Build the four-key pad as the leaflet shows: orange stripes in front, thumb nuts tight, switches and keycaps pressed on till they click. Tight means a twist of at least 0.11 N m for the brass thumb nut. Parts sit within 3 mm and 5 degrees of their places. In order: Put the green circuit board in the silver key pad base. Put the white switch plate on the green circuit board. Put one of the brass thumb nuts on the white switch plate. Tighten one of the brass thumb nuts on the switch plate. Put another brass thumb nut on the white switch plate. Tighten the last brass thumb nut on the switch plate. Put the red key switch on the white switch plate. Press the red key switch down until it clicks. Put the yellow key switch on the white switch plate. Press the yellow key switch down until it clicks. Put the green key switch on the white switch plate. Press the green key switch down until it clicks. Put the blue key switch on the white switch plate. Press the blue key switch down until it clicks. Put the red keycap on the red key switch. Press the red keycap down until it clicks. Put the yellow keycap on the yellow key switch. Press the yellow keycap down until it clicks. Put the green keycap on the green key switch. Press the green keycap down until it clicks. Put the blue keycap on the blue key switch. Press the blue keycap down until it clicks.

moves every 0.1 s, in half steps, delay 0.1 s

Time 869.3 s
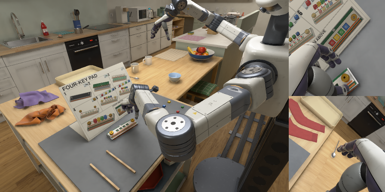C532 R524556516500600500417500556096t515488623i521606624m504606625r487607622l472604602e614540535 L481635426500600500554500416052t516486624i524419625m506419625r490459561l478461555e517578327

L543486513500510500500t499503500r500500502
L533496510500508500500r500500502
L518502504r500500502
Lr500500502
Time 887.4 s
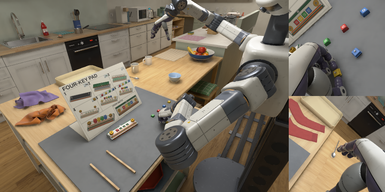C532 R524556516500600500417500556096t515488623i521606624m504606625r487607622l472604602e614540535 L527655425500600500577500437007t517470607i518439608m506457574r491460566l478461559e519593331

Lt500496500i501505500
Lt500500499i500502499
Lt500498498i500503497m500500498r499499498l501500498
Lm500500497r500500497
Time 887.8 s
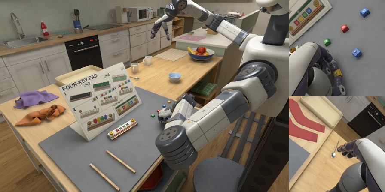C532 R524556516500600500417500556096t515488623i521606624m504606625r487607622l472604602e614540535 L527655425500600500577500437004t517468607i518442609m506457574r491460566l478461559e519593331

Lt501496499i501503499m500500497l501500497
Lm500500497r500500497
Li501504499m500500497r500500497l500500498
Lm500500497l500500498
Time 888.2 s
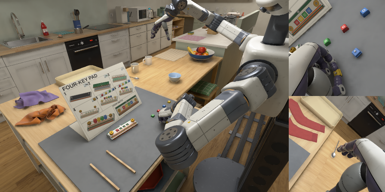C532 R524556516500600500417500556096t515488623i521606624m504606625r487607622l472604602e614540535 L527655425500600500577500437003t518467606i519442608m506457571r491460563l479460556e519593331

hold
L500492500m500499498r500499499l500499498
L500472500
L486452498500502500500
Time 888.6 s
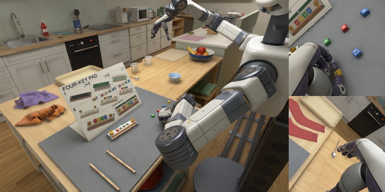C532 R524556516500600500417500556096t515488623i521606624m504606625r487607622l472604602e614540535 L527654425500600500577500437003t518467607i519442608m506456568r491460560l479460554e519593331

L461440491m500500499r499499499e496450479
L431448486500504500500
L408470481500506500500
L394490478500506500500
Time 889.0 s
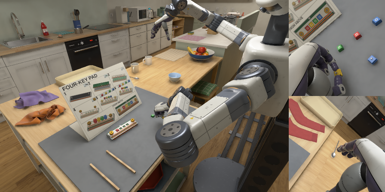C532 R524556516500600500417500556096t515488623i521606624m504606625r487607622l472604602e614540535 L520644424500600500576500435003t518467607i519442609m506456566r490459559l479459553e519584327

L388498475500506500500
L390500475500508500500
L390500475500508500500
L390498477502506502500
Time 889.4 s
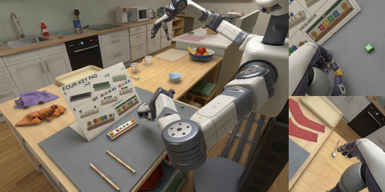C532 R524556516500600500417500556096t515488623i521606624m504606625r487607622l472604602e614540535 L497643419500600499573499432003t518467607i519442609m506456566r490458559l478459553e522578320

L388500475502506502500
L394500476500506502500
L404504479500506500500
L423508485500506500500
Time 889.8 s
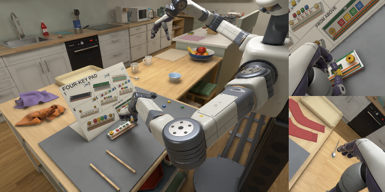C532 R524556516500600500417500556096t515488623i521606624m504606625r487607622l472604602e614540535 L475643414500600500570500428003t518467607i519442609m506456566r490458559l478459553e521577321

L447516490
L472516495
L490510497
hold
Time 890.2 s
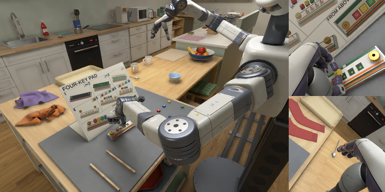C532 R524556516500600500417500556096t515488623i521606624m504606625r487607622l472604602e614540535 L463645412501600500568500426003t518467607i519442609m506456566r490458559l478459553e519578324

hold
hold
L500510500
L502520500
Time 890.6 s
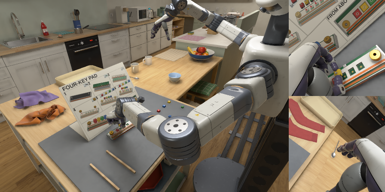C532 R524556516500600500417500556096t515488623i521606624m504606625r487607622l472604602e614540535 L463645412500600500568500426003t518467607i519442609m506456566r490458559l478459553e519579324

L502522500
L502516500e498500504
L500510500e498496502
L500508500
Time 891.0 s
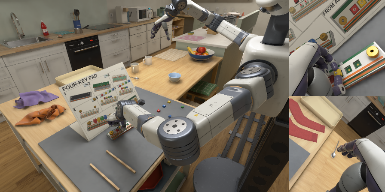C532 R524556516500600500417500556096t515488623i521606624m504606625r487607622l472604602e614540535 L463649412500600500568500426003t518467607i519442609m506456566r490458559l478459553e519579325

L500506500
hold
hold
Lt500498499i500503498
Lt500499500i500501500
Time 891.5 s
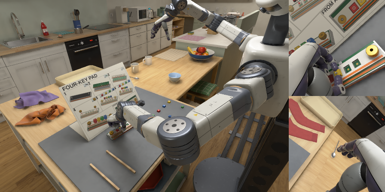C532 R524556516500600500417500556096t515488623i521606624m504606625r487607622l472604602e614540535 L463650412500600500568500426003t518467607i519442609m506456566r490458559l478459553e519579325

Lt500501500i500499500
Lt500504500i500497500
Lt500505501i500496500
Lt500503500
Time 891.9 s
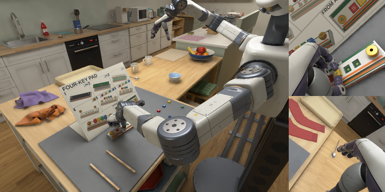C532 R524556516500600500417500556096t515488623i521606624m504606625r487607622l472604602e614540535 L463650412500600500568500426005t518468607i519441609m506456566r490458559l478459553e519579325

Lt500499500i500497500m500501503r500500502l500500502
Lt500498499
Lm500500503
L500498500m500500503r500501503l501501502
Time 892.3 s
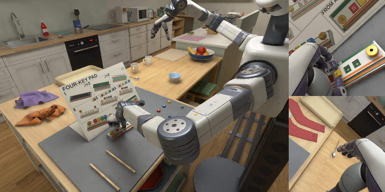C532 R524556516500600500417500556096t515488623i521606624m504606625r487607622l472604602e614540535 L463650412500600500568500426008t518470607i519437609m506457568r490459560l478459555e519579325

L500496500l501501503
L504484496i499500499m500500503r500501503
L509476491r500500502l500500502
L514480484m500500502r500500502
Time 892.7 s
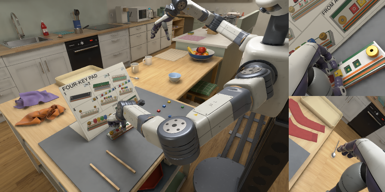C532 R524556516500600500417500556096t515488623i521606624m504606625r487607622l472604602e614540535 L463649412500600500568500426008t518470606i518437608m506457571r490460564l479460558e519579324

L516496480m500500502l500500501
L512508485
L505516491r500500501
L502518496l500500501
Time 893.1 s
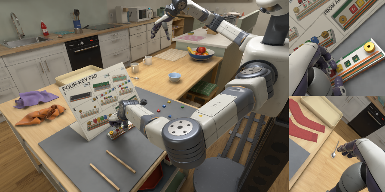C532 R524556516500600500417500556096t515488623i521606624m504606625r487607622l472604602e614540535 L466647408500600500568500427008t518470606i518437608m506457574r490460565l478460559e521577321

L502520496
L502526496
L502532496i500500502
hold
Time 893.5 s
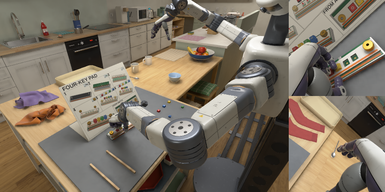C532 R524556516500600500417500556096t515488623i521606624m504606625r487607622l472604602e614540535 L466648408499600501568502426007t518470606i518438605m506457574r490460566l478461560e521578321

L505528495i499499505
Li499498506
hold
Li499497507
L507518495i499496507
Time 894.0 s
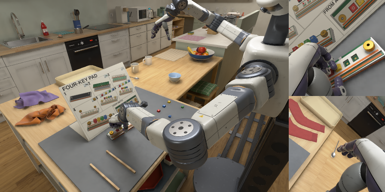C532 R524556516500600500417500556096t515488623i521606624m504606625r487607622l472604602e614540535 L466649409498600502568503427007t518470606i518439605m506457574r490460566l478460560e521578321

L509498495
L523480507t499505500i498490505
L549466526496498498500i498490502
L574464543i499495499
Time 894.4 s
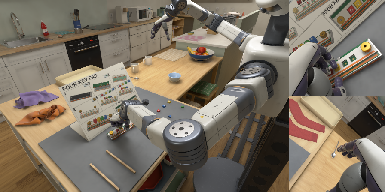C532 R524557516500600500417500556096t515488623i521606624m504606625r487607622l472604602e614540535 L469646409500600500568500427013t517472606i517432612m506456574r490460566l478460560e522577320

L592478553500496500500t500501500i501501497
L600494558500496500500i501504497
L602502558500496500500e483512528
L600502558500496500500
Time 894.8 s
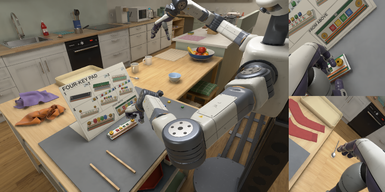C532 R524556516500600500417500556096t515488623i521606624m504606625r487607622l472604602e614540535 L488642420499600500570500429015t517474606i517431609m506456574r490460566l478460560e521578321

L602500560500496500500i500500499
L604500560500496498500
L602500558500496498500
L600500558500494500500
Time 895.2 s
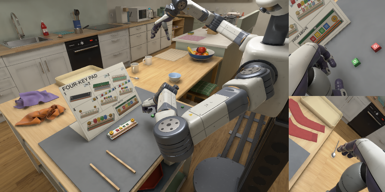C532 R524556516500600500417500556096t515488623i521606624m504606625r487607622l472604602e614540535 L509642432500600500572501431015t517474606i517432608m506456574r490460566l478460560e517583330

L602502558e475544598
L602500560498496500500e475544608
L600500560498496500500e484546617
L602500558500496498500e496548622
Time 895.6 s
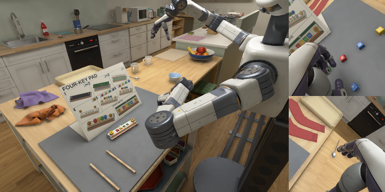C532 R524556516500600500417500556096t515488623i521606624m504606625r487607622l472604602e614540535 L530642443499600500575500433015t517474606i517432608m506456574r490460566l478460560e512592348

L604502558500496498500e507550630
L598506556500496500500e517550627
L589514553498496500500e527546616
L566524538
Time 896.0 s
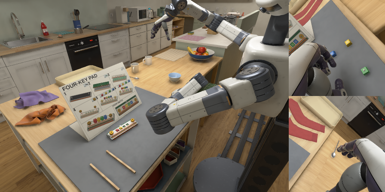C532 R524556516500600500417500556096t515488623i521606624m504606625r487607622l472604602e614540535 L550642455500600500577500436015t517474606i517432608m506456574r490460566l478460560e513602374

L538534521500498500500
L513532508
hold
hold
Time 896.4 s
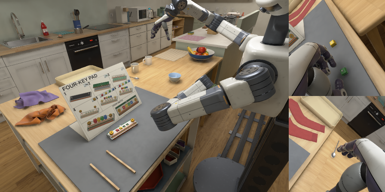C532 R524556516500600500417500556096t515488623i521606624m504606625r487607622l472604602e614540535 L557648459500600500578500437015t517474606i517432608m506456574r490460566l478460560e518609385

L500500500
hold
L500502500
L495512507
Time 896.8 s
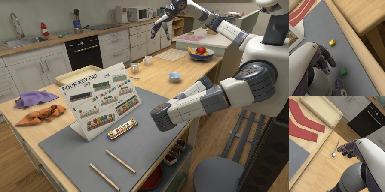C532 R524556516500600500417500556096t515488623i521606624m504606625r487607622l472604602e614540535 L557648459500600500577500437015t517474606i517432608m506456574r490460566l478460560e518609385

L492524515
L494532513
L497530506
L500520500
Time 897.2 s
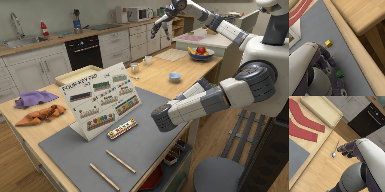C532 R524556516500600500417500556096t515488623i521606624m504606625r487607622l472604602e614540535 L556653461500600500577500437015t517474606i517432608m506456574r490460566l478460560e518610385

hold
hold
Lt500495500i500505500
hold
hold
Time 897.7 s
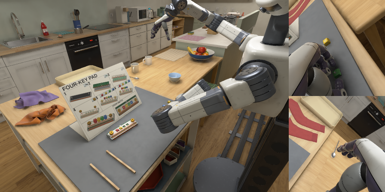C532 R524556516500600500417500556096t515488623i521606624m504606625r487607622l472604602e614540535 L556655461500600500577500437014t517473606i517432608m506456574r490460566l478460560e519611384

Li500505500
Li500505500
Lt500499500
Lt500497500i500505500
